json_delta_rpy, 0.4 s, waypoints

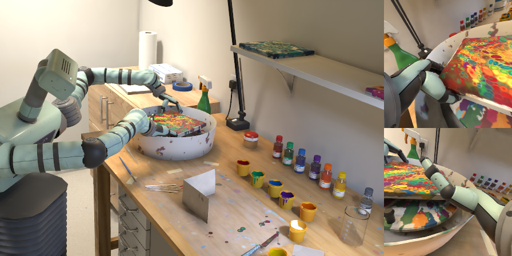R 528 338 66, -14 51 -85, 86 48 15, 43, tips 99 28 39, 18 60 105, 4 107 101. L 491 589 71, 18 -42 -89, -92 -39 0, 47, tips 12 -9 104, 17 -68 105, 4 -68 105. Camera 1035 -1252 799, -22 90 -37, 96 26 6

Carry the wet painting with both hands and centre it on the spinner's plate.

{"right": {"position": {"x": -1.6, "y": 0.6, "z": -8.0}, "rotation": {"roll": 0.0, "pitch": -0.1, "yaw": 0.2}, "thumb": {"thumb_x": 0.0, "thumb_y": -0.2, "thumb_z": -0.4}, "index": {"index_x": 0.2, "index_y": 1.2, "index_z": 0.1}, "middle": {"middle_x": 1.7, "middle_y": -0.8, "middle_z": 0.4}}, "left": {"position": {"x": -0.6, "y": 1.5, "z": -7.7}, "rotation": {"roll": 0.3, "pitch": 0.0, "yaw": -0.1}, "grip": 0.57, "thumb": {"thumb_x": 0.8, "thumb_y": -0.7, "thumb_z": 0.1}, "index": {"index_x": -0.1, "index_y": 1.8, "index_z": 0.0}, "middle": {"middle_x": 0.0, "middle_y": -0.2, "middle_z": 0.0}}}
